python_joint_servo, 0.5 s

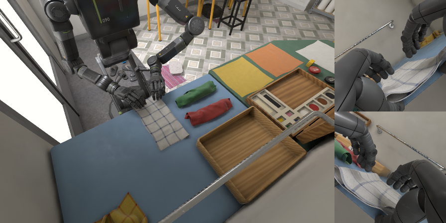R joints -8 13 -18 113 26 -12 -18, 451 -75 21, 69 33 -65, 58 28 76, 56, tips 16 10 124, 21 81 125, 4 81 125, -13 82 122, -27 84 110. L joints 56 34 -108 110 -53 -66 112, 449 12 17, 70 -32 -64, -58 27 -77, 50, tips 15 -13 124, 21 -79 125, 4 -78 125, -12 -79 122, -28 -81 109. Torso joints 265. Base. Camera 950 -205 663, -50 28 -82, 52 85 -2
right.servo_j([-0.145, 0.222, -0.315, 1.979, 0.460, -0.204, -0.313])
right.gripper.move(0.056)
right.move_thumb(0.016, 0.010, 0.124)
right.move_index(0.021, 0.081, 0.125)
right.move_middle(0.004, 0.081, 0.125)
right.move_ring(-0.013, 0.082, 0.122)
right.move_little(-0.027, 0.084, 0.110)
left.servo_j([0.979, 0.599, -1.889, 1.923, -0.917, -1.157, 1.960])
left.gripper.move(0.050)
left.move_thumb(0.015, -0.013, 0.124)
left.move_index(0.021, -0.079, 0.125)
left.move_middle(0.004, -0.078, 0.125)
left.move_ring(-0.012, -0.079, 0.122)
left.move_little(-0.028, -0.081, 0.109)
torso.move(0.265)
base.move(0.000, 0.000, 0.000)

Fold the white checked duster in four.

right.servo_j([-0.164, 0.240, -0.319, 1.981, 0.464, -0.179, -0.313])
right.gripper.move(0.034)
right.move_thumb(0.016, 0.025, 0.122)
right.move_index(0.021, 0.071, 0.124)
right.move_middle(0.004, 0.074, 0.124)
right.move_ring(-0.013, 0.071, 0.122)
right.move_little(-0.028, 0.072, 0.110)
left.servo_j([0.969, 0.607, -1.892, 1.928, -0.932, -1.161, 1.962])
left.gripper.move(0.039)
left.move_thumb(0.016, -0.020, 0.124)
left.move_index(0.021, -0.069, 0.125)
left.move_middle(0.004, -0.072, 0.125)
left.move_ring(-0.012, -0.068, 0.122)
left.move_little(-0.028, -0.070, 0.109)
